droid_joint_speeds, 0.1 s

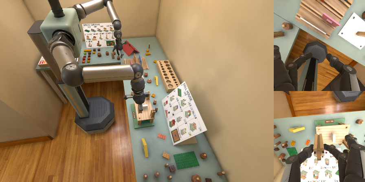R joints 114 71 -119 82 -80 8 10, 515 -551 297, 10 1 -100, 1 100 1, 19, tips 0 -20 145, 23 77 146, 0 16 146, -23 77 146. L joints 102 35 -120 120 -65 -3 -72, 431 166 197, 1 -1 -100, 45 -89 1, 37, tips 0 28 145, 23 -103 129, 0 -27 147, -23 -102 129. Torso joints 843. Base. Camera 403 -1009 1035, 12 62 -78, 99 -16 2

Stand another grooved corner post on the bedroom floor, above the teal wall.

[0.03, 0.02, 0.01, 0.06, -0.03, -0.03, 0.04, 0.97, 0.000, 0.000, 0.000, 0.000, 0.000, 0.000, 0.000, 0.000, 0.000, 0.000, 0.000, 0.000, 0.01, 0.04, -0.01, 0.03, 0.01, -0.02, -0.01, 0.70, 0.000, 0.000, 0.000, 0.000, 0.000, 0.000, 0.000, 0.000, 0.000, 0.000, 0.000, 0.000, 0.000, 0.005, -0.005, 0.00]
